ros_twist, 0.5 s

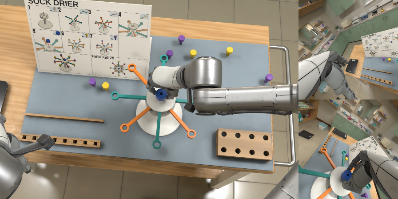R 520 -438 209, -1 1 -100, 89 45 -1, 17, tips 15 27 134, 18 72 135, 7 49 68, -11 47 60. L 559 -49 483, 0 0 -100, -100 0 0, 104, tips 9 10 133, 25 -112 135, 6 -113 135, -11 -113 131. Base. Camera 258 -165 1165, 27 -23 -94, -64 -77 1

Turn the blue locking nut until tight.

right_twist: {linear: {x: 0.001, y: -0.001, z: 0.000}, angular: {x: -0.01, y: 0.01, z: -1.51}}
right_gripper: {position: 0.002}
right_thumb: {thumb_x: 0.000, thumb_y: 0.000, thumb_z: 0.000}
right_index: {index_x: 0.000, index_y: 0.000, index_z: 0.000}
right_middle: {middle_x: 0.000, middle_y: 0.000, middle_z: 0.000}
right_ring: {ring_x: 0.000, ring_y: 0.000, ring_z: 0.000}
left_twist: {linear: {x: 0.000, y: -0.001, z: 0.000}, angular: {x: 0.00, y: 0.00, z: 0.00}}
left_gripper: {position: 0.104}
left_thumb: {thumb_x: 0.000, thumb_y: 0.000, thumb_z: 0.000}
left_index: {index_x: 0.000, index_y: 0.000, index_z: 0.000}
left_middle: {middle_x: 0.000, middle_y: 0.000, middle_z: 0.000}
left_ring: {ring_x: 0.000, ring_y: 0.000, ring_z: 0.000}
cmd_vel: {linear: {x: 0.000, y: 0.000}, angular: {z: 0.000}}
